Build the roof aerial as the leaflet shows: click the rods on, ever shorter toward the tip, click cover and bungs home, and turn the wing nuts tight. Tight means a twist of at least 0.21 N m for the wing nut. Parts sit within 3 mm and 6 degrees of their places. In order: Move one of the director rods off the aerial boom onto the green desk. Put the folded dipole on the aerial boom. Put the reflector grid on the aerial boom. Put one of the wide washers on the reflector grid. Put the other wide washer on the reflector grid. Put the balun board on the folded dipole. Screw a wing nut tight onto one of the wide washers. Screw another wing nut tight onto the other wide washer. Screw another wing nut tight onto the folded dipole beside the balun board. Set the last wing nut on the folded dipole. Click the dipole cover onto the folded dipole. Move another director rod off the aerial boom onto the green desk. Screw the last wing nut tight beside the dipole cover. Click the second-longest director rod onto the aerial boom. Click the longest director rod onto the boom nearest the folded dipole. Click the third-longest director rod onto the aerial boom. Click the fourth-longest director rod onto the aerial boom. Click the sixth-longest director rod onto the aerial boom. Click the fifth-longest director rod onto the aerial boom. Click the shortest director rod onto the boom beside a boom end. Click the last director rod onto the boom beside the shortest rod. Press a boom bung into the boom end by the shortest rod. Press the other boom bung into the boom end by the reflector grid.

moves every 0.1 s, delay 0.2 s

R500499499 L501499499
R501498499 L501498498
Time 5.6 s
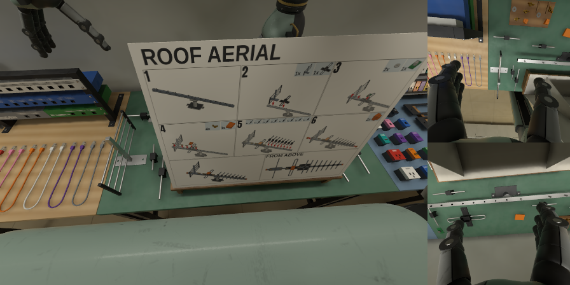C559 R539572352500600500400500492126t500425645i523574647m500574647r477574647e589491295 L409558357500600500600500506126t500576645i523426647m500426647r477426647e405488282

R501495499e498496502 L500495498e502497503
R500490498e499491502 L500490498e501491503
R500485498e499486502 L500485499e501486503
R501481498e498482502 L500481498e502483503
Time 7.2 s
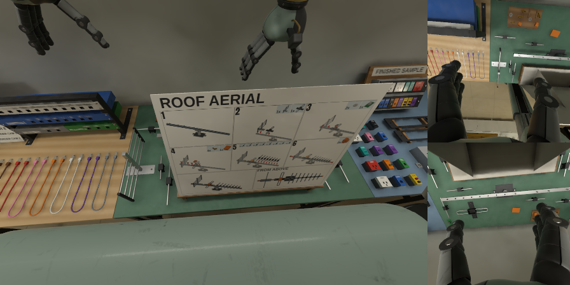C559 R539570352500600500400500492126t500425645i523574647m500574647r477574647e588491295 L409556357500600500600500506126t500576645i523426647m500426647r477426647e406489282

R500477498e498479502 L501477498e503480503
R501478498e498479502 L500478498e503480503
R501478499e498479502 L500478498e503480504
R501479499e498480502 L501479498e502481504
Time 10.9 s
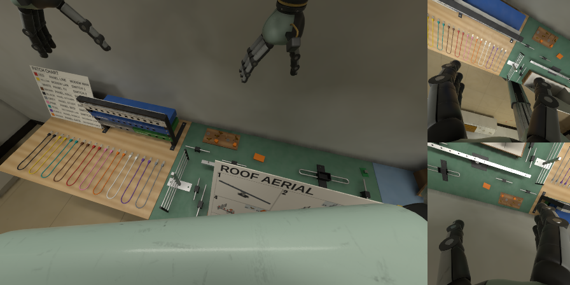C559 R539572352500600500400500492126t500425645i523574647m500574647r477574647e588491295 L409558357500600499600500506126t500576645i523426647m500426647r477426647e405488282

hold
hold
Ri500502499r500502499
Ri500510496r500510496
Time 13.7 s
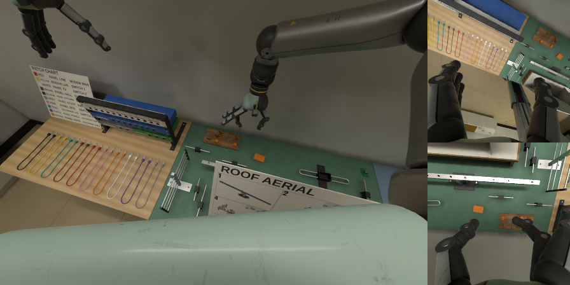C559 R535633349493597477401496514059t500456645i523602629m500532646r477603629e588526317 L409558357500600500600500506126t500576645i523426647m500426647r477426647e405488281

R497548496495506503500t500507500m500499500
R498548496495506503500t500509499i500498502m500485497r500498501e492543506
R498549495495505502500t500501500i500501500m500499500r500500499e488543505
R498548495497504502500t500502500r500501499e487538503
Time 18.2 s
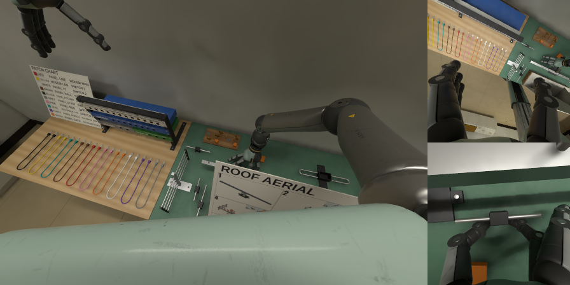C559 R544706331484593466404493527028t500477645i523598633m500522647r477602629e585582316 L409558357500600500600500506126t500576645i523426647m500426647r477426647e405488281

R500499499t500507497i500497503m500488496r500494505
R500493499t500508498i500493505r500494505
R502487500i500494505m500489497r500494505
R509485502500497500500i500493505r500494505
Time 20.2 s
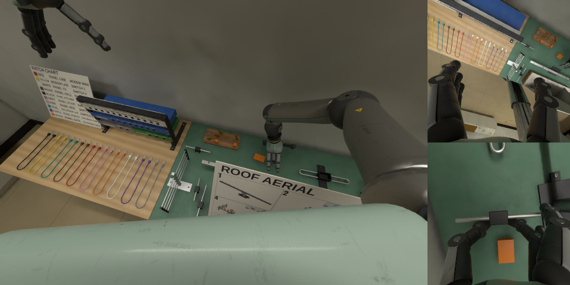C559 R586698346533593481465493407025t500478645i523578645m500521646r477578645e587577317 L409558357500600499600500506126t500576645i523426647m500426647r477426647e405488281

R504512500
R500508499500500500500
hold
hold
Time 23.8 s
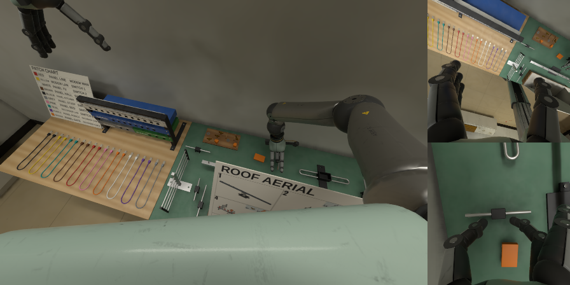C559 R589697348534593484471494405040t500470645i523600632m500528647r477598633e590578315 L409558357500600499600500506126t500576645i523426647m500426647r477426647e405488281

hold
R500498499
Rr500500501
hold
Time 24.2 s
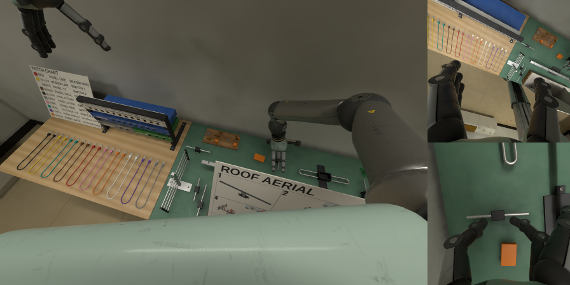C559 R590695347534593484471494405040t500470645i523602629m500528647r477602629e592577315 L409558357500600500600500506126t500576645i523426647m500426647r477426647e405488281

Rt500494502i500496503m500507502r500495504
Rt500479504i500487509m500520503r500486510
Rt500463502i500478514m500537502r500479514
Rt500463499i500476514m500538498r500478513
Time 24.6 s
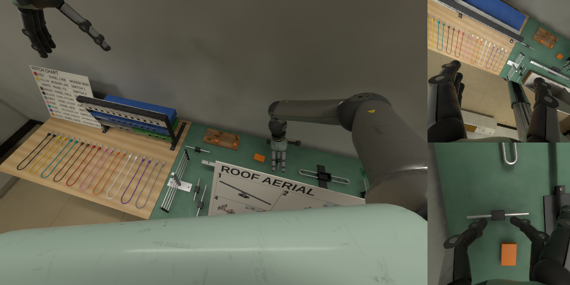C559 R590695347534593484471494405045t500468646i523600631m500531648r477599632e592577315 L409558357500600499600500506126t500576645i523426647m500426647r477426647e405488281

Rt500470496m500525497r500483509
Rm500515497
Rt500490497m500507498
hold
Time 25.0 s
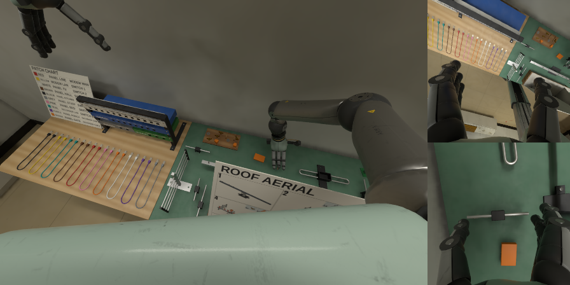C559 R590695347534593484470494405120t500431647i523576646m500569648r477577646e592577315 L409558357500600499600500506126t500576645i523426647m500426647r477426647e405488281

R499498499t500499499i500497500m500499499r500498500
R498495500t500504499i500494500m500495500r500494500
R498491500t500508500i500492500m500492500r500491500
R500489498t500510500i500490500m500490500r500490500
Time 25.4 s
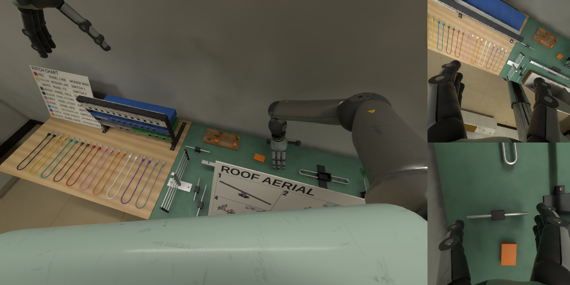C559 R589695347534593484470494405126t500425645i523573647m500573647r477573647e592577315 L409558357500600500600500506126t500576645i523426647m500426647r477426647e405488281

R504489496t500510500i500490500m500489500r500490500
R512492493t500509500i500489500m500489500r500490500
R520495490501500502500t500507500i500489500m500489500r500489500
R526498487502500504500t500506500i500489500m500489500r500489500
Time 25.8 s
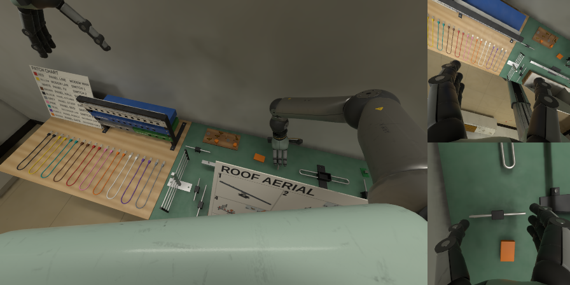C559 R590691347534593484471494405106t500436645i523561647m500560647r477561647e594574314 L409558357500600499600500506126t500576645i523426647m500426647r477426647e405488281

R529499484502500505500t500506500i500489500m500489500r500489500
R534500482503499506500t500507499i500488500m500489500r500489500
R537501481504499507500t500508499i500488500m500488500r500489500
R538501480504499508500t500509499i500495500m500495500r500495500
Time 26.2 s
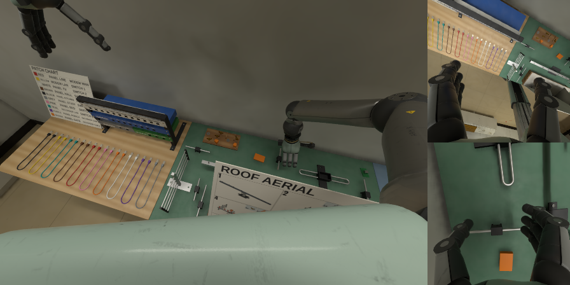C559 R601690341529595486471495404087t500443646i523548647m500548647r477548647e606571308 L409558357500600499600500506126t500576645i523426647m500426647r477426647e405488281

R538501480504499509500t500509500i500495500m500495500r500495500
R538501480504499509500t500510500m500497500r500496500
R539501480503499508500t500510500e525491468
R538501481503499508500t500501500i500498500m500498500e520491471
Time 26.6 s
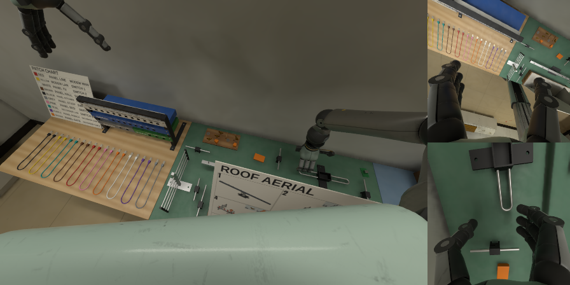C559 R618691334517598492473497404069t500452645i523539647m500539647r477540647e623567294 L409558357500600500600500506126t500576645i523426647m500426647r477426647e404488281

R537500482504499508500t500500499
R533500483504499507500t500502500
R531500484503499505500t500502500r500499500
R525500486502500504500t500506500i500497500m500497500r500497500
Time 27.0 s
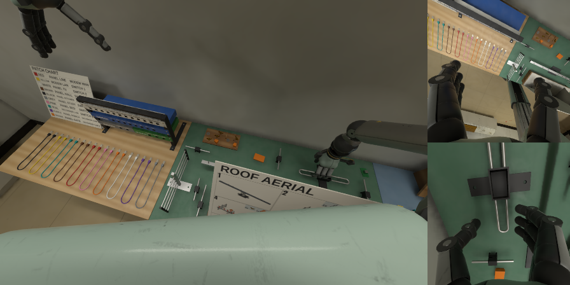C559 R634692326505600497475499403063t500457645i523537647m500537647r477537647e633564280 L409558357500600499600500506126t500576645i523426647m500426647r477426647e404488282

R521500488501500502500t500502500i500500499m500499500r500500499
R515500492t500502500i500499500m500499500r500499500
R510500494500500500500i500501500m500501500r500501500
R505499496
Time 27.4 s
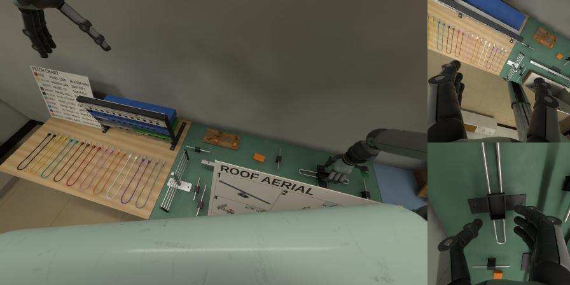C559 R644693321501600500476500403058t500461645i523536646m500536647r477536647e636563273 L409558357500600500600500506126t500576645i523426647m500426647r477426647e404488282

hold
hold
hold
hold
hold
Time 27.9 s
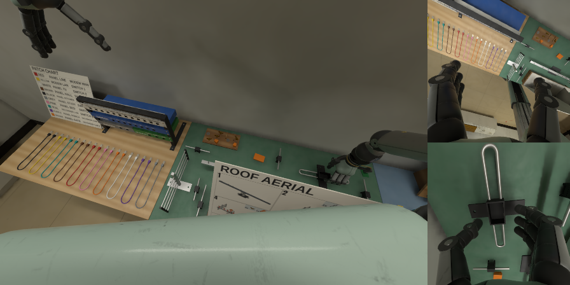C559 R646693320500600500475500403058t500461645i523536647m500537647r477536647e637563272 L409558357500600499600500506126t500576645i523426647m500426647r477426647e404488282

R498499500
R497499500
R498498499
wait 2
R499503499
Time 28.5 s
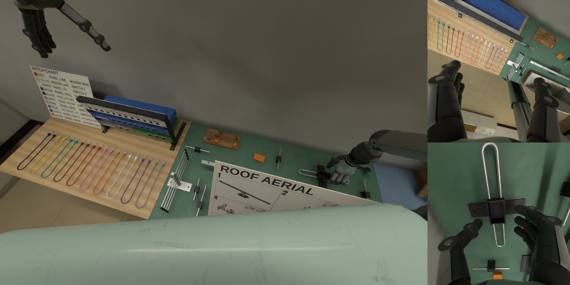C559 R646693320500600500475500403058t500461645i523536647m500537647r477536647e637563272 L409558357500600499600500506126t500576645i523426647m500426647r477426647e404488282

R500508500
R500511501
R499513500501499501500t500502500i500499500m500498500r500499500
R499514500t500503500r500498500
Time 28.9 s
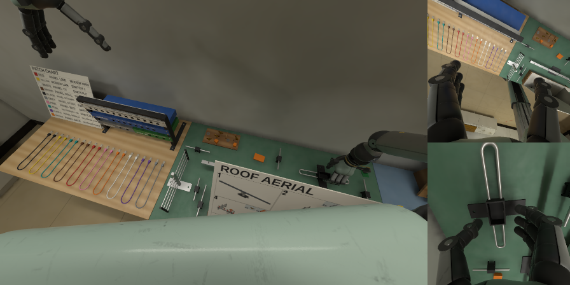C559 R646695320500600500475500403058t500461645i523536647m500537647r477536647e636564273 L409558357500600500600500506126t500576645i523426647m500426647r477426647e404488282

R499513499t500510498i500495499m500495499r500495499
R499511499t500502500i500497500m500497500r500497500
R500509499t500504500i500494500m500495500r500495500
R499505499t500505501i500493500m500493500r500493500
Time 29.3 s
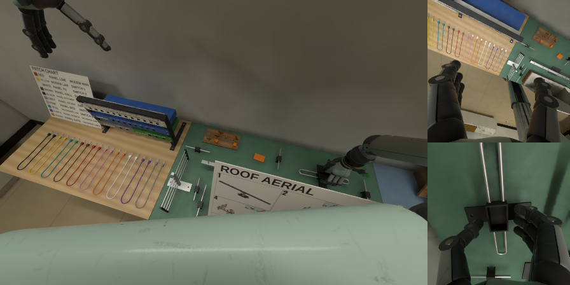C559 R646701321499600500476500403053t500464645i523535646m500535647r477535647e634568276 L409558357500600499600500506126t500576645i523426647m500426647r477426647e404488282

R499501499t500509500i500490500m500494500r500490500
Rt500504500i500495500m500495500r500495500
Rt500499500i500495500m500495500r500495500
Rt500507498i500497499m500497499
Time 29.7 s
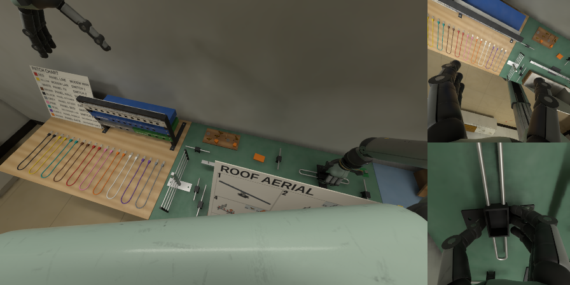C559 R646704321499600500476500403041t500469645i523528646m500528647r477528646e633570277 L409558357500600499600500506126t500576645i523426647m500426647r477426647e404488282

Rt500522493i500490497m500490497r500489497
R499498500t500535485i500484495m500485495r500484495
R499491499t500537483i500482494m500482494r500481493
R499483499i500480494m500481494r500480493
R499471499
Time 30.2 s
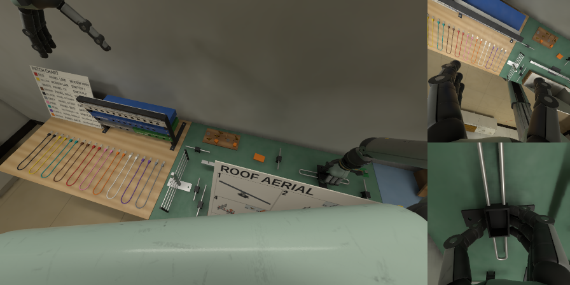C559 R646704321500600500476500403034t500473644i523525646m500525646r477525647e633570277 L409558357500600499600500506126t500576645i523426647m500426647r477426647e404488282

R495462500t500534484
R485457503500498500500m500482494
R474457508500495500500
R460464513500488500500t500533485i500481494r500481494
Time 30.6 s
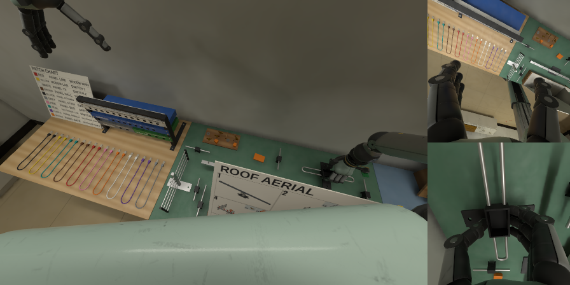C559 R645693321500600501476501403034t500473644i523525646m500525646r477525646e637563272 L409558357500600499600500506126t500576645i523426647m500426647r477426647e404488281

R449472516499480500500
R443481517499473500500
R439485518500469500500e489496528
R437489514500468500500
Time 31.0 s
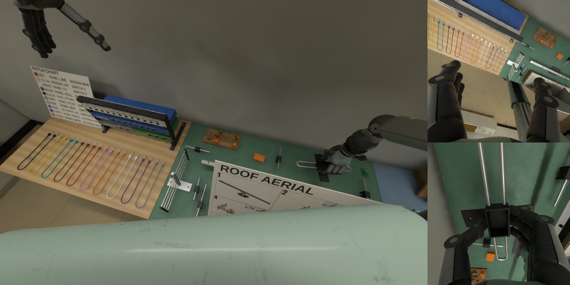C559 R630678326500600501494501400034t500473644i523525646m500525646r477525647e639558269 L409558358500600500600500506126t500576645i523426647m500426647r477426647e404488282

R436489509500467500500
R435490501500467500500
R435489495500468500500t500532486i500482494m500483495
R436489488499468501500
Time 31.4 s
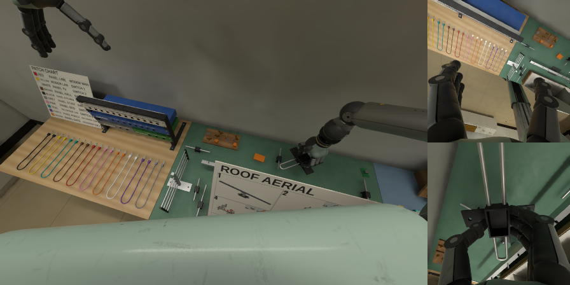C559 R604672332500600501540500409034t500473644i523525646m500525646r477525647e634556280 L409558357500600499600500506126t500576645i523426647m500426647r477426647e405488281

R438490481499467501500e479498529
R442491477500469500500e477498529
R444491475500471500500e475500529
R448492475500478501500e473500528
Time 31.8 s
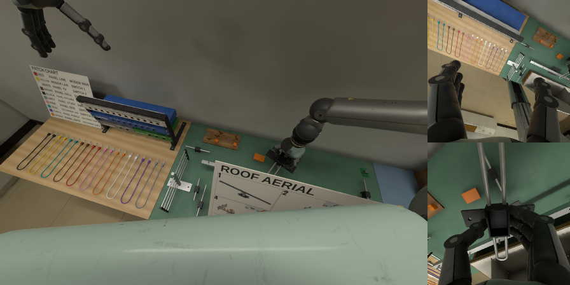C559 R577669328500600500579500439034t500473644i523525646m500525646r477525647e627556292 L409558357500600500600500506126t500576645i523426647m500426647r477426647e405488281

R454494477500485501500e473501526
R464498481500491500500
R473503485499496500500
R484509492
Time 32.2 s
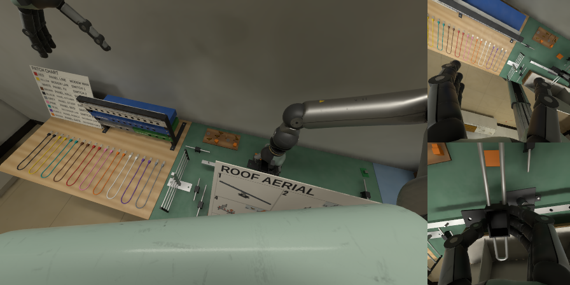C559 R555666319500600501595500469034t500473644i523525646m500525646r477525647e616556304 L409558357500600499600500506126t500576645i523426647m500426647r477426647e405488281

R494513496
R500509498
hold
hold
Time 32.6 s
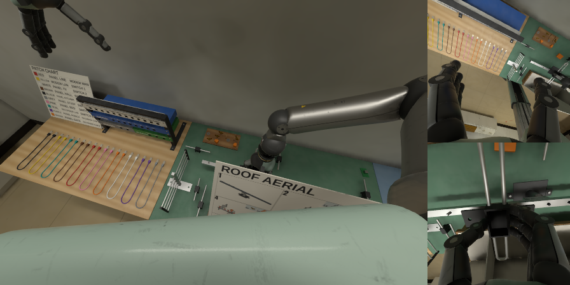C559 R547669315500600500596500473034t500473644i523525646m500525646r477525647e610560309 L409558357500600499600500506126t500576645i523426647m500426647r477426647e405488281

hold
hold
hold
hold
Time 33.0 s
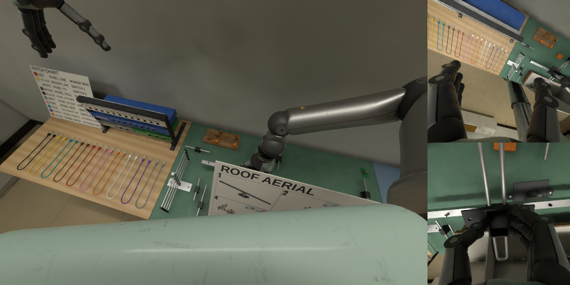C559 R547670315500600500596500472034t500473644i523525646m500525646r477525647e609560309 L409558357500600500600500506126t500576645i523426647m500426647r477426647e405488281

R501500499
hold
hold
hold
R500500499501500499500
